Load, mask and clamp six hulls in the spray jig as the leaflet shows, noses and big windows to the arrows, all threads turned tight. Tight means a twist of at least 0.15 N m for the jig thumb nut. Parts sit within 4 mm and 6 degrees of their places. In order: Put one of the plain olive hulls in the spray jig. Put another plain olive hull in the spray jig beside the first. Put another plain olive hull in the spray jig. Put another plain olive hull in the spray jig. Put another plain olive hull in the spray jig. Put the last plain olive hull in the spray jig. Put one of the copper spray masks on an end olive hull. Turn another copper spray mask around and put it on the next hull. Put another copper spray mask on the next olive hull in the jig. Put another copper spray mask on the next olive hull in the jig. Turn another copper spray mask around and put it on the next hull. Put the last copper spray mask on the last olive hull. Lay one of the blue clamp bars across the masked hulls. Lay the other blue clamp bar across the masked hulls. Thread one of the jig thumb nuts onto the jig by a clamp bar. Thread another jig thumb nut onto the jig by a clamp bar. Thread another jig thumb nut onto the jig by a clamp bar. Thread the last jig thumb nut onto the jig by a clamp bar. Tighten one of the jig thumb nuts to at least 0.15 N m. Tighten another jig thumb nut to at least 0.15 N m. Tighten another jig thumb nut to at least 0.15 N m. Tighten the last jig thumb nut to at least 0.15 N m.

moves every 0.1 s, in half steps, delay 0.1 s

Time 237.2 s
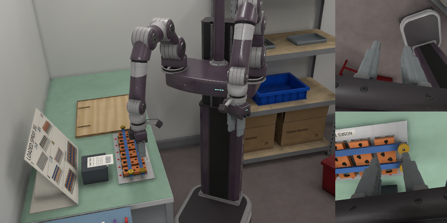C528 R463726575500600500543500410036e476607603 L556686545500600500432500574036e573575585

R503494515500402500500 L483498507500466500500
R502494513500402500500 L494498505500484500500
R502494513502402499500
R502494513500402500500 L501500502
R502496513499402498500
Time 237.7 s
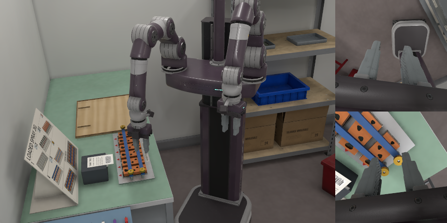C528 R464725578500600500596500473036e476605604 L554686545501600500422501562036e572575585

R502496513500402500500
R502496513500402500500
R502496513500402500500
R502496513500404500500
R502498513499402498500
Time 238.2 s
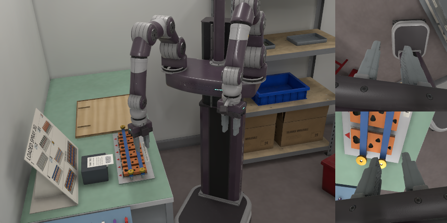C528 R464725581500600500579500562036e476604606 L554686545501600500422501562036e572575585

R502498513499402498500
R502498513500402500500
R502498513500402500500
R502498513500402500500
R502498513500402500500
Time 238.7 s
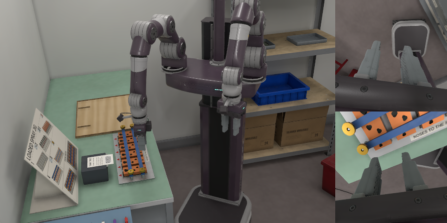C528 R464725584500600500496500600036e476603607 L554686545501600500422501562036e572575585

R502498513499406498500
R502498513499412498500
R501498509500432500500
R502498506500458500500
R502498503500480500500
